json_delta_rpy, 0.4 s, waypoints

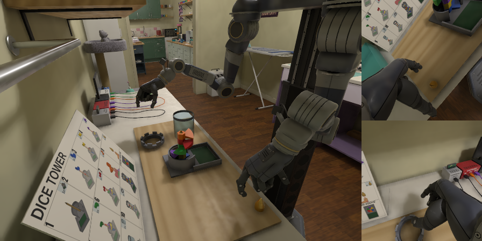R 541 -244 181, 36 53 -76, 82 -57 0, 35, tips 15 12 125, 15 81 126, 6 43 74, -10 40 66, -21 39 59. L 309 274 100, -24 8 -97, -92 30 26, 96, tips 15 12 123, 24 -106 124, 7 -104 126, -10 -40 66, -21 -39 59. Base. Camera 628 560 502, -27 -85 -46, -95 32 -4

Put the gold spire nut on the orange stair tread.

{"right": {"grip": 0.37, "thumb": {"thumb_x": -0.1, "thumb_y": 0.1, "thumb_z": 0.0}, "index": {"index_x": 0.0, "index_y": -0.1, "index_z": 0.0}, "middle": {"middle_x": 0.0, "middle_y": 0.0, "middle_z": 0.1}, "ring": {"ring_x": 0.0, "ring_y": 0.0, "ring_z": -0.1}, "little": {"little_x": 0.3, "little_y": 0.1, "little_z": -0.8}}, "left": {"position": {"x": 0.9, "y": -0.2, "z": -5.4}, "grip": 0.99, "thumb": {"thumb_x": 0.0, "thumb_y": -6.8, "thumb_z": 0.9}, "index": {"index_x": 0.1, "index_y": 5.9, "index_z": 1.0}, "middle": {"middle_x": 0.2, "middle_y": 1.8, "middle_z": -0.3}, "ring": {"ring_x": -0.1, "ring_y": 0.0, "ring_z": 0.0}, "little": {"little_x": 0.3, "little_y": 0.0, "little_z": 0.1}}, "base": {"forward": -0.2, "left": 0.1, "turn_left": 0.0}}
